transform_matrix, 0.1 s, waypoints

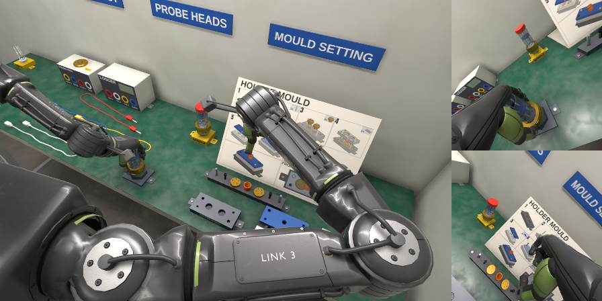R 466 -291 225, 0 0 -100, 100 5 0, 28, tips 16 17 106, 16 76 108, 6 44 74, -10 41 66, -21 39 59. L 412 66 59, 0 1 -100, -100 8 0, 49, tips 15 -17 124, 20 -82 125, 3 -81 125, -12 -75 122, -27 -77 109. Camera -38 -373 738, 65 20 -73, 31 -95 2
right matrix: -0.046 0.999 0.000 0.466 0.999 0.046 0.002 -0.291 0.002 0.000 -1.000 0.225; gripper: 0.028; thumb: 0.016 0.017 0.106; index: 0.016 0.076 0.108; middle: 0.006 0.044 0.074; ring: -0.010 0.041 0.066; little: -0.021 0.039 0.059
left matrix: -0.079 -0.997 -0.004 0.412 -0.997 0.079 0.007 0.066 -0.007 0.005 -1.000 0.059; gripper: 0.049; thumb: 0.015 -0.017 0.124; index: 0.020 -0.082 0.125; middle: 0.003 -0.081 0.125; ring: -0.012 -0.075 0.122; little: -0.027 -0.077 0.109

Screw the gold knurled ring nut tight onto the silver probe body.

right matrix: -0.045 0.999 0.000 0.466 0.999 0.045 0.002 -0.291 0.002 0.000 -1.000 0.224; thumb: 0.015 0.017 0.106; index: 0.016 0.077 0.108; little: -0.021 0.040 0.059
left matrix: -0.673 -0.739 -0.009 0.410 -0.739 0.673 0.007 0.067 0.001 0.011 -1.000 0.059; gripper: 0.035; thumb: 0.016 -0.031 0.123; index: 0.020 -0.072 0.125; middle: 0.004 -0.076 0.125; ring: -0.013 -0.075 0.122
